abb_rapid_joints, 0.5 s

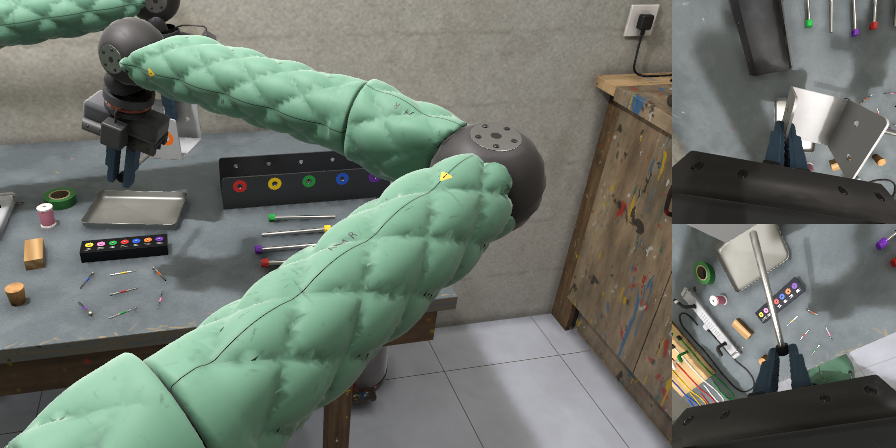R joints 99 21 -85 110 -80 78 -105, 633 155 956, 0 28 -96, 25 -93 -27, 15. L joints 101 43 -90 88 99 -94 -29, 873 251 960, 2 -5 -100, -97 -26 0, 3. Torso joints 483. Camera 5 -512 1402, 77 37 -52, 45 -89 3
T_ROB_R: MoveAbsJ [99.2,21.2,-85.4,110.1,-79.7,77.9,-104.8], vmax, fine, tool0;
T_ROB_R: g_MoveTo 14.8;
T_ROB_L: MoveAbsJ [100.7,43.2,-90.3,88.1,98.5,-94.0,-29.4], vmax, fine, tool0;
T_ROB_L: g_MoveTo 3.0;
Set_torso [482.7];

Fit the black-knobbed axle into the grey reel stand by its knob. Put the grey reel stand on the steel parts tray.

T_ROB_R: MoveAbsJ [89.8,27.0,-78.9,112.3,-78.8,64.5,-108.7], vmax, fine, tool0;
T_ROB_R: g_MoveTo 0.0;
T_ROB_L: MoveAbsJ [97.7,46.1,-86.5,89.1,101.8,-88.0,-31.0], vmax, fine, tool0;
T_ROB_L: g_MoveTo 0.3;
